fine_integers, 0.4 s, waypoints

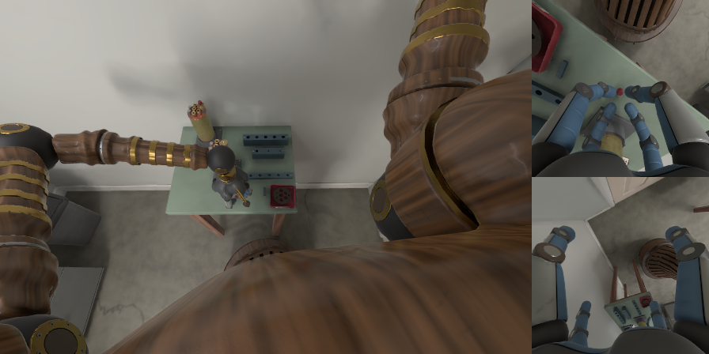R 108 -751 427, 0 0 -100, 0 100 0, 195, tips 0 -110 179, 109 0 179, 0 109 179, -109 0 179. L 408 -15 46, 0 0 -100, -86 51 0, 29, tips 0 25 179, 24 0 179, 0 -24 179, -25 0 179. Base. Camera 93 -26 825, 40 -16 -90, -37 -93 0
10803,-75134,42702,-7,-31399,-29,19540,0,-10960,17892,10940,2,17898,0,10940,17898,-10940,2,17898,40794,-1479,4646,-15488,27319,45,2942,0,2493,17866,2427,28,17865,-4,-2409,17863,-2475,41,17883,0,0,0

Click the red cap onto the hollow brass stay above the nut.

10805,-75091,42728,-8,-31408,-36,19540,0,-10956,17894,10936,2,17900,0,10935,17900,-10935,2,17900,40937,-1582,1899,-15489,27312,6,2966,0,2497,17865,2465,25,17882,-15,-2445,17879,-2513,33,17900,-1,8,3
